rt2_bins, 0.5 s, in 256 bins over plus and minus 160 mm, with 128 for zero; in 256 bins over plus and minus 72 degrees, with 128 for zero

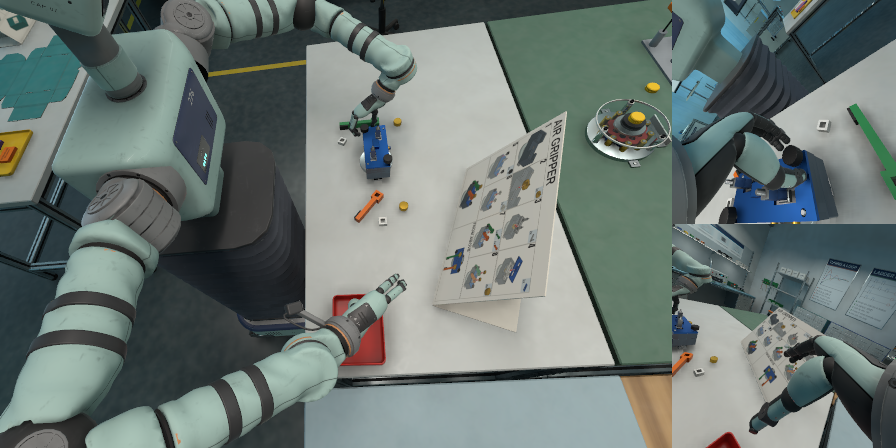R 388 -308 1086, 14 50 -85, 88 32 34, 81, tips 13 -10 103, 18 89 104, 3 90 105. L 406 221 951, 0 0 -100, 92 39 0, 38, tips 13 -14 104, 18 -65 105, 3 -64 105. Base. Camera 381 -484 1714, -8 46 -88, 99 -4 -12

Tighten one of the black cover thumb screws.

0 128 128 128 128 128 128 0 128 128 128 128 128 128 128 128 128 127 129 128 129 127 213 134 128 128 128 128 128 128 128 128 128 128 128 128
